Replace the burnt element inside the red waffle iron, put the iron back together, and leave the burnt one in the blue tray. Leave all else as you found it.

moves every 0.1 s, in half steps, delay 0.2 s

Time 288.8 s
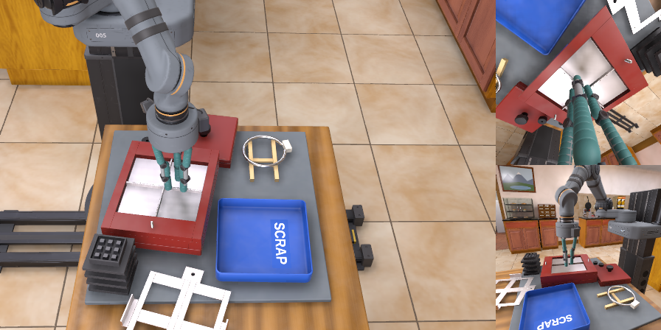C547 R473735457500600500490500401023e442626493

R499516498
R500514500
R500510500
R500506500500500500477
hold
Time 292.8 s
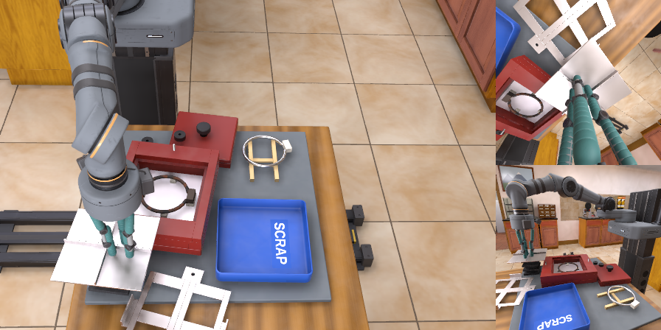C547 R452727408501600500490500401023e437646465

R500480500
R503458503500498500500
R505434509500492500500
R510428520500482500500
R516440533501472502500
R520462540501464502529
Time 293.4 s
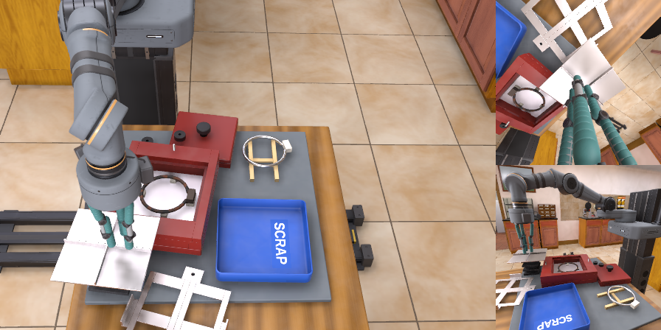C547 R453716410501600499494499400023e437639468

R520484542502462499500
R520498542502462499500
R520506540502462499500e495482526
R522510541500462500500
R522510541500464500500
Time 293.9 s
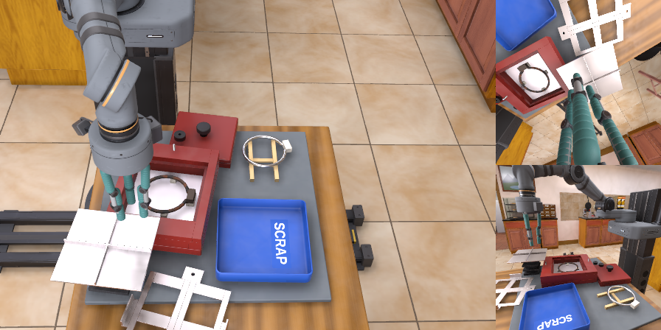C547 R458709421501600500528499404040e437629476

R522510541502464499500
R520512540502462499500
R520512540500462500500
R520510542500462500500
R522510541500462500500
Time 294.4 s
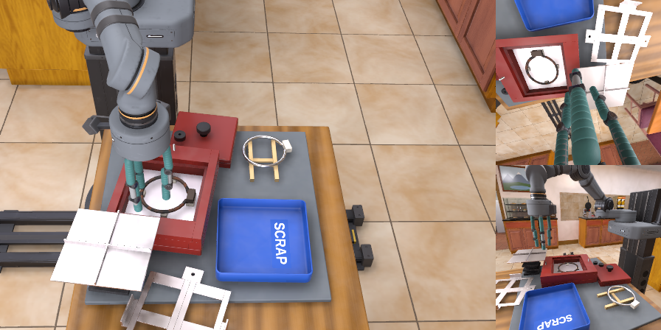C547 R464713432501600500560499420052e437624483

R522510539502464499500
R522510539502464499500
R520512542500462500500
R520512542500462500500
R520510542500464500500
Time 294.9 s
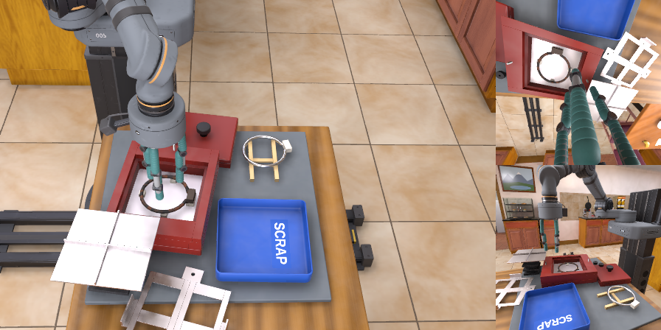C547 R470716443501600500584499446052e439621489

R520518542501462502500
R520528540502462501500
R519542536502468499500
R515560529499476498500e511528503
R509562518500484500500
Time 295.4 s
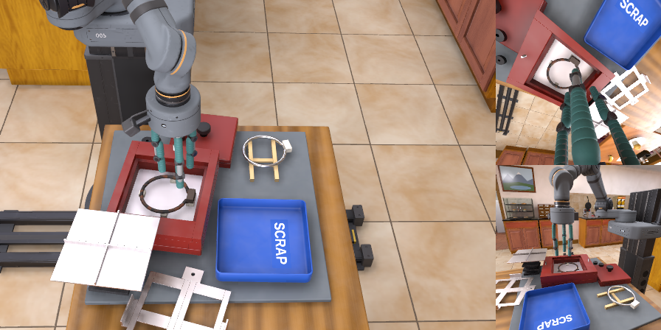C547 R476721454500600500598500479052e442621494

R504546507
R502532501
R500520500499500498500
R498510501
hold
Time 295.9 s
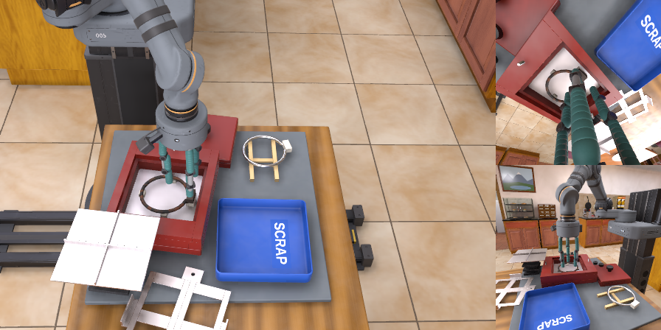C547 R477734457500600500599500489052e445627493

hold
hold
R499508498
R499516498500498500500
R500524500
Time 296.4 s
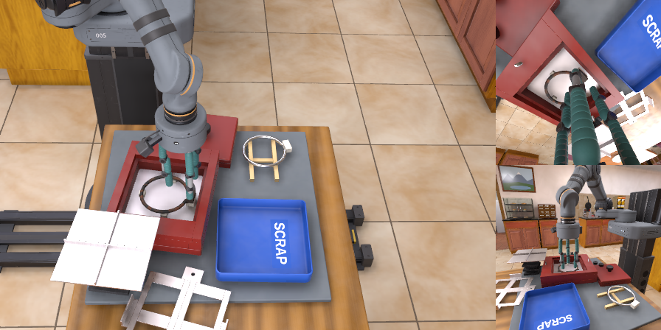C547 R477735457501600500599499489052e445627492

R500530500
R500528500
R500522500
R500512500
R500508500500500500474
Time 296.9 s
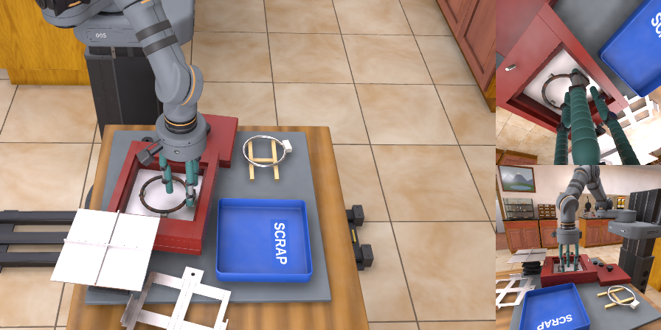C547 R477742457500600500599500490052e446631491

R500506500
R500504500
hold
hold
hold
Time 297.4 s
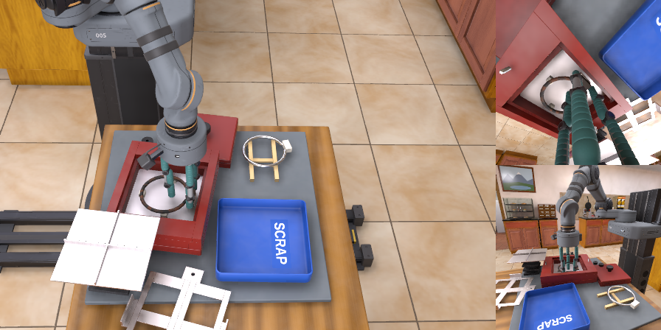C547 R477744457501600500599499490039e447632490

hold
hold
hold
hold
hold
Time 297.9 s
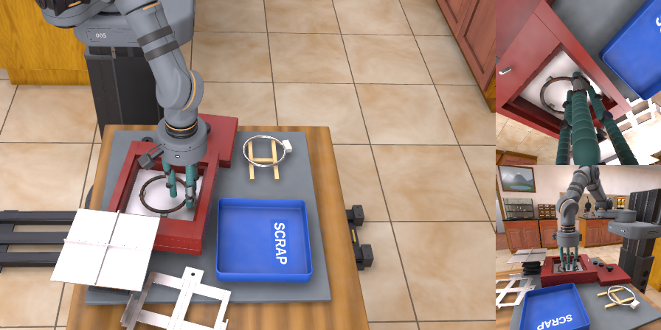C547 R477744457501600500599499490037e447632490

R498498499
R498494499
R498492499
R498490501
hold
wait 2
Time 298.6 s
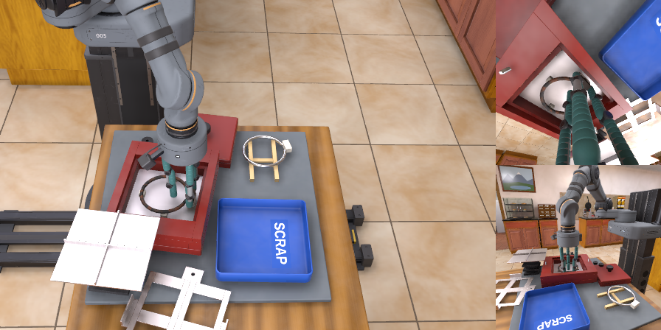C547 R477744457500600500600500490037e447632490

hold
R497490497510500499500
R497490497518500499500
R498492499504502499500
R498492501485502498500
R499492502475500501500
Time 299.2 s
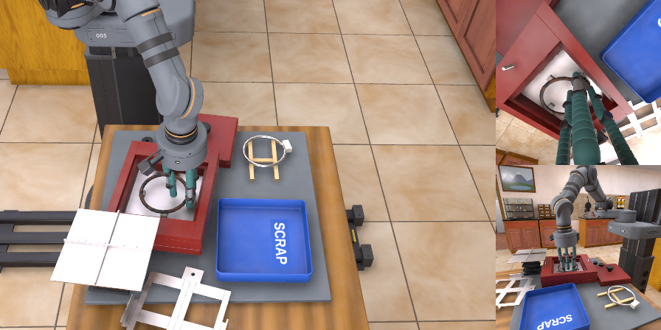C547 R477743457500600506599501490037e447633488

R499490502478498502500
R498490501498500501500
R497490497518500497500
R496490495524500497500
R496490495520500498500
